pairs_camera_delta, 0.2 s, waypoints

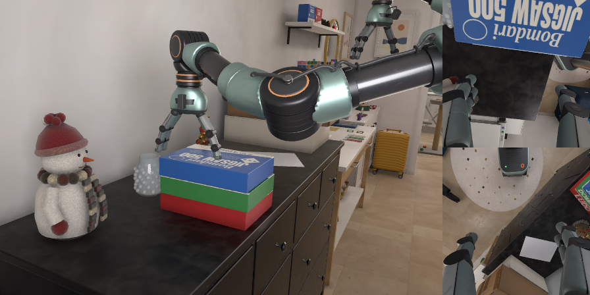R 484 -289 1195, -3 97 24, -95 4 -30, 126, tips 0 -75 146, 12 74 147, -12 74 147. L -78 4 900, -4 97 25, 92 13 -37, 126, tips 0 75 145, 12 -74 147, -12 -74 147. Camera 430, 4 -97 -24

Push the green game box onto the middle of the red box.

R: position x=+0 y=+0 z=+0 | L: position x=+2 y=+0 z=-1 thumb thumb_x=+0 thumb_y=+0 thumb_z=+0 index index_x=+0 index_y=+0 index_z=+0 middle middle_x=+0 middle_y=+0 middle_z=+0
